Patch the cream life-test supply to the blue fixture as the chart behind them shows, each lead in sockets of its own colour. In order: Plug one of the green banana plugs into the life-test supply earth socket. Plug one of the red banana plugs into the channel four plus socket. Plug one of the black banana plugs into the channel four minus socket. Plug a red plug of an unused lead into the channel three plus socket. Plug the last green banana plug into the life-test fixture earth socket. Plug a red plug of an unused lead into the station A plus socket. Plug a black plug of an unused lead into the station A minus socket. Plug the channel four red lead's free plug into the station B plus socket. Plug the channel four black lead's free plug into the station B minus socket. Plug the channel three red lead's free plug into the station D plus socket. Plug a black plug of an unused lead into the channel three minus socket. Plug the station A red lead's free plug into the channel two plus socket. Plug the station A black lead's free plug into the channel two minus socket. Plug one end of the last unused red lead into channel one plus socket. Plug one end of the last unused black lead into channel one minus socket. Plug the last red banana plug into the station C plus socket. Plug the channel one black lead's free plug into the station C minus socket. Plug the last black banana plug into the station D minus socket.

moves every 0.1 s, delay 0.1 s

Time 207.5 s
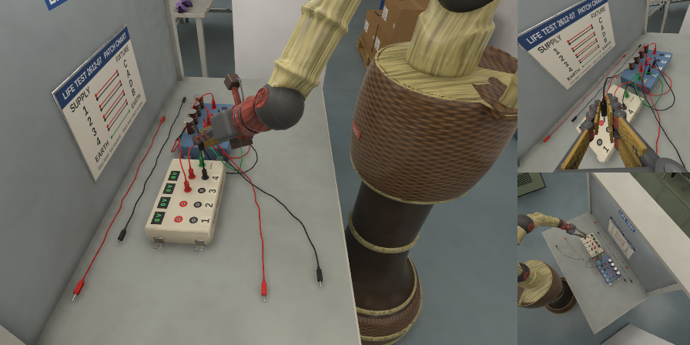C543 R469614403438560550574524563011e565492408

R517519509514490509500
R510524510514490509500
R504527510514491509500
R497529508514490508500
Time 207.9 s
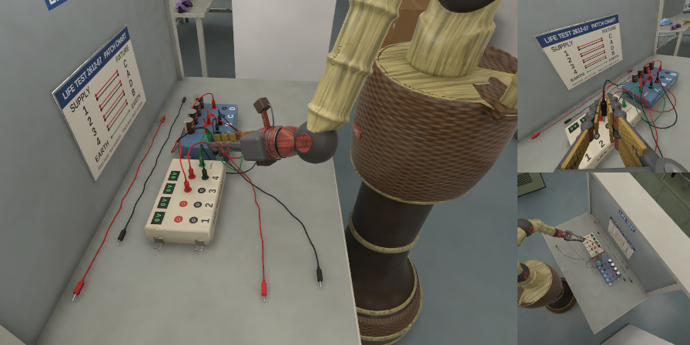C543 R476622406424540552562518577011e567503404

R492530507514490508500
R489529506514490509500
R487528506513491508500
R486527505511492507500
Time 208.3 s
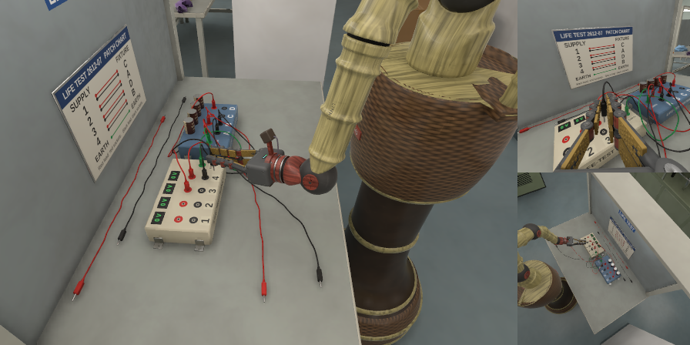C543 R472635408414519547549508587011e561524400

R486526504508493505500
R488524503505496503500
R489521503
R492516502
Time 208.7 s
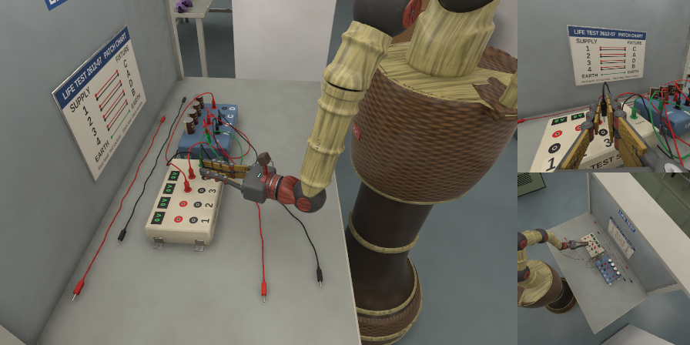C543 R466646409409507541541500591011e556542401

R495511502
R498505502
hold
hold
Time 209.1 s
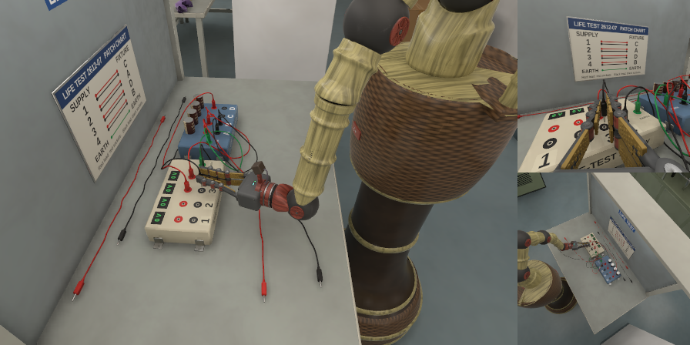C543 R464652409409506541541500591011e554548401

hold
R501498501
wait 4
R500499501
hold
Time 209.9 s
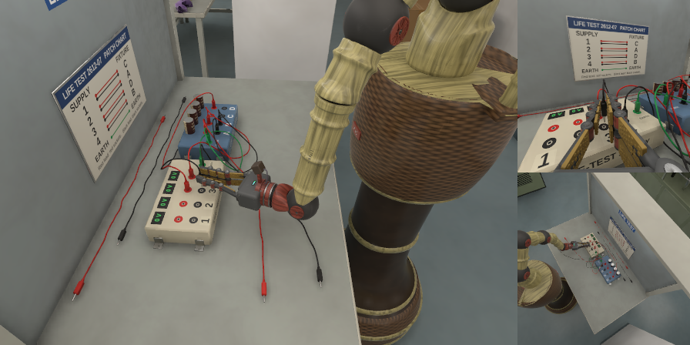C543 R464652410409507541541500591011e553548401

hold
hold
R500501500
R499505499500500501500e493508495
R500506500
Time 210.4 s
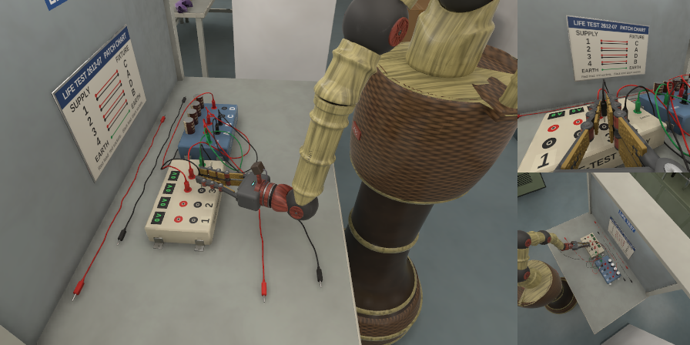C543 R463653410409507541541500591011e553549401

R501505501e492506495
R500502501
R501503501
R501503501
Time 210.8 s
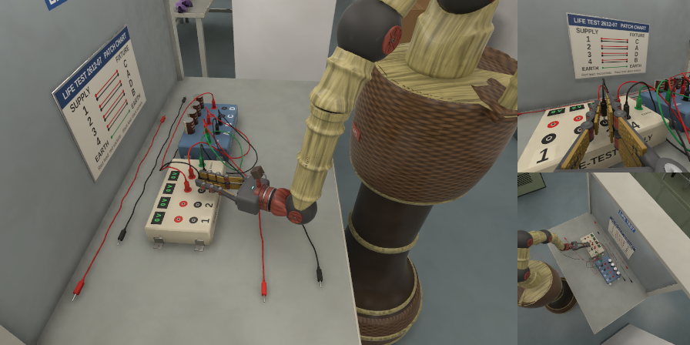C543 R463656409409506541541500591011e551551399

R501503501
hold
R500501500
hold
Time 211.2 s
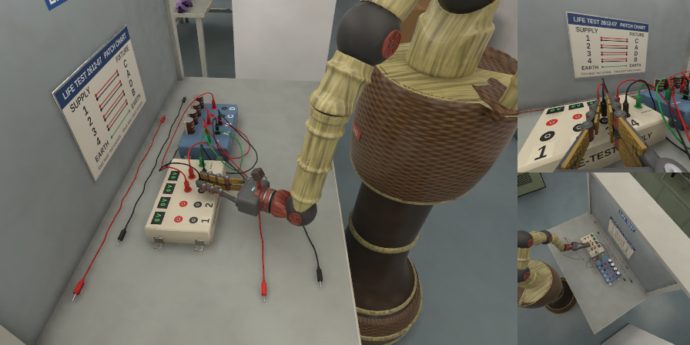C543 R463657409409506541541500591011e550553399

hold
R501502500
R501505501499500499500
R501508501
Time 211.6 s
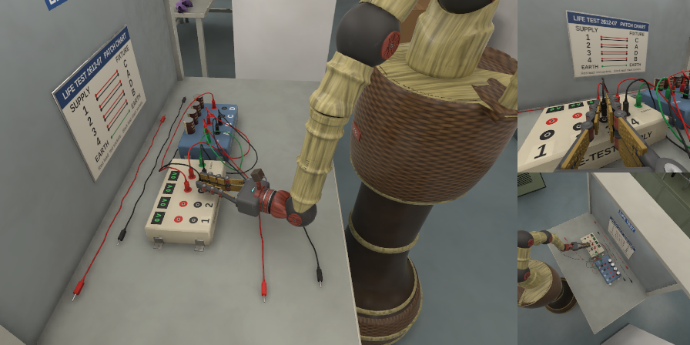C543 R463658409409506541541500591011e550553399

R501508501498499498500
R501509501
R501509501
R502510501499500497500
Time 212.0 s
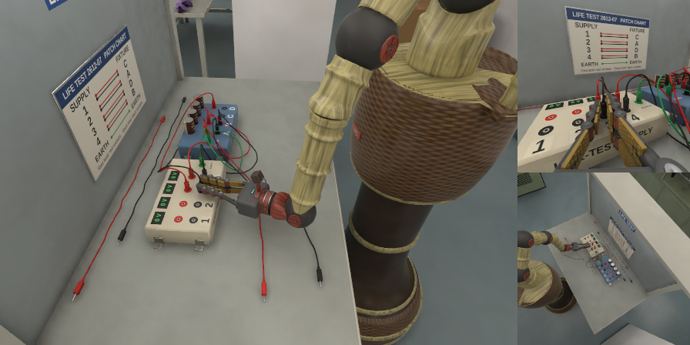C543 R463660409409506541541500591011e550555399

R502512501
hold
R502511501
R501507501499499497500
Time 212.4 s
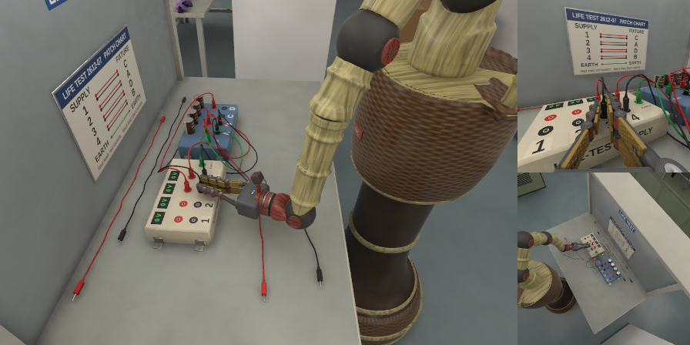C543 R463660409409506541541500591011e550556398

R501503501499499498500
R501499501499499499500
R501497500500499500500
R501496500
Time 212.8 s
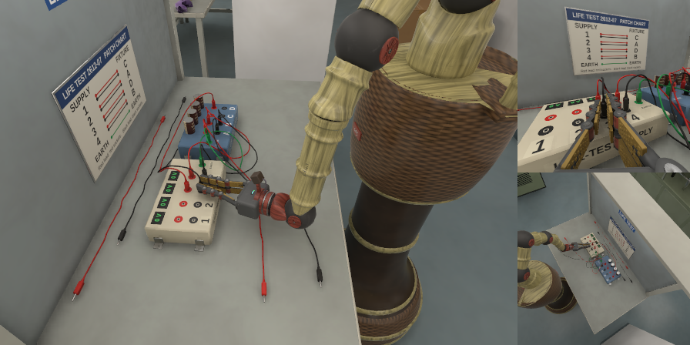C543 R463660409409506541541500591011e550556398

hold
hold
R501496500499500501511
hold
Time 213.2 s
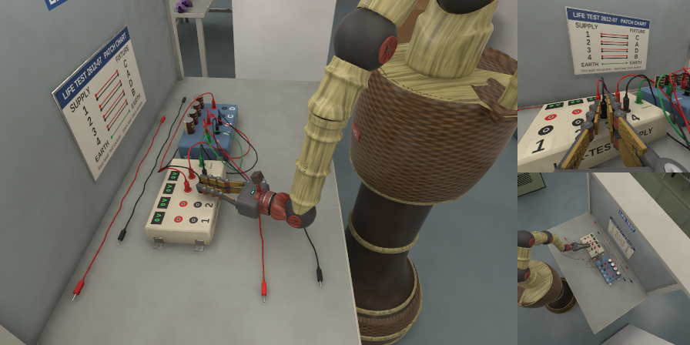C543 R463660409409506540541500591011e550555398

hold
hold
hold
hold
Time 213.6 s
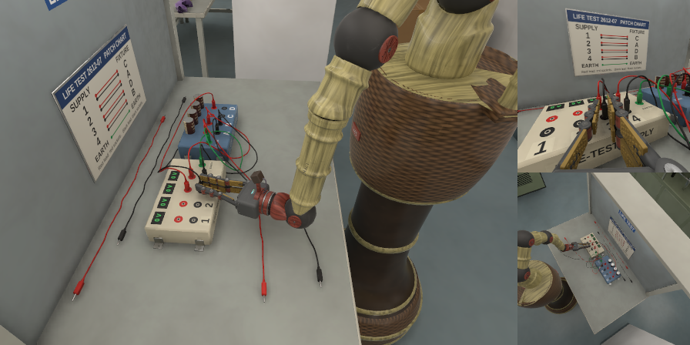C543 R463659409409506541541501591016e550555398

hold
hold
R505498499
R512497496
R522495492
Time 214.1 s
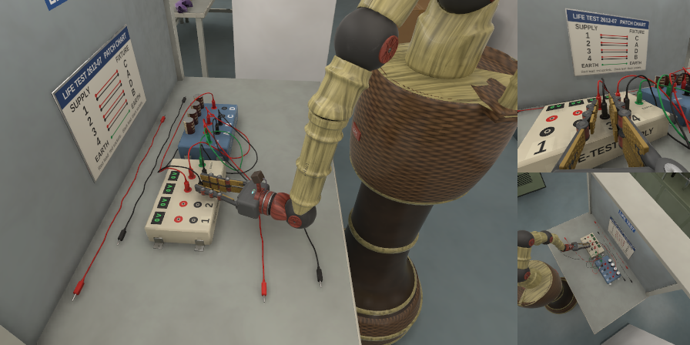C543 R463659409409506541541501591022e551555398

R531492489
R534486488497502498500
R532480490492506494500
R526476491487509492500
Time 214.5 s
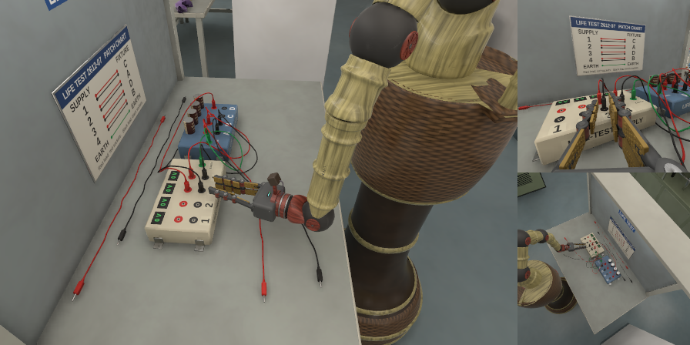C543 R475657404409508541541502591022e557550393

R522477490485510491500
R518480486485510490500
R515484480485510490500
R512489477485510490500
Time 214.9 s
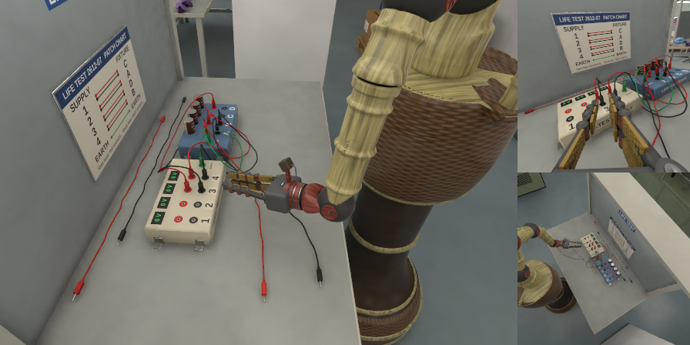C543 R484649400416525547551512585022e564529389

R511493475485510490500
R510496475485510490500
R509497475485510490500
R508498475485510490500
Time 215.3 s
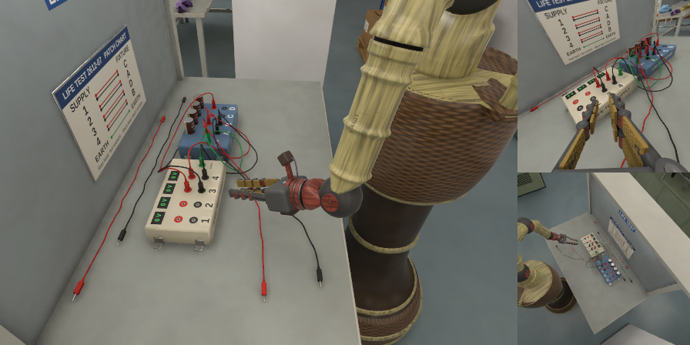C543 R490645389429549550566521572022e567516388

R508499475485510490500
R508501475485510490500
R507501475485509490500
R507501475485509490500
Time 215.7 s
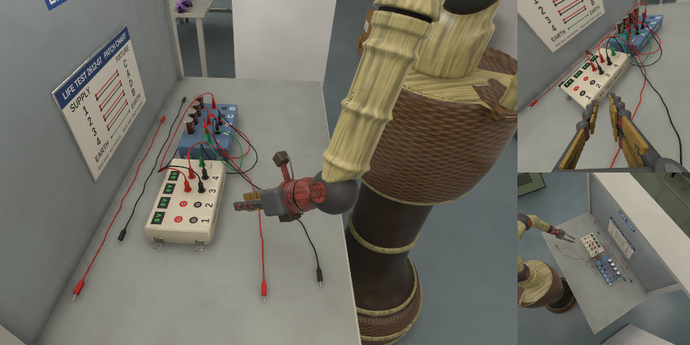C543 R493646378444568547578525557022e566508387

R507502475484509490500
R507503475484510490500
R507503475485510489500
R507504475485509489500
